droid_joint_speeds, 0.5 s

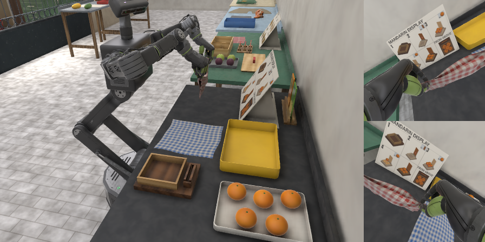R joints 116 48 -91 123 -100 77 -100, 436 -111 227, -1 17 -98, 100 4 0, 0, tips 16 38 124, 17 52 124, 7 45 63, -10 43 56, -22 42 51. L joints 109 45 -84 125 76 -86 88, 428 99 221, 0 -17 -99, -100 -4 0, 0, tips 16 -38 123, 17 -53 124, 6 -45 62, -10 -43 56, -22 -42 51. Torso joints 326. Base. Camera 670 -1333 711, -23 83 -51, 97 25 -2

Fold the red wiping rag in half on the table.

[0.00, 0.02, 0.00, 0.00, 0.00, -0.01, -0.01, 1.00, 0.000, 0.000, 0.000, 0.000, 0.000, 0.000, 0.000, 0.000, 0.000, 0.000, 0.000, 0.000, 0.000, 0.000, 0.000, 0.00, -0.02, 0.00, -0.01, 0.00, -0.01, 0.01, 1.00, 0.000, 0.000, 0.000, 0.000, 0.000, 0.000, 0.000, 0.000, 0.000, 0.000, 0.000, 0.000, 0.000, 0.000, 0.000, 0.000, 0.008, -0.140, -0.017]
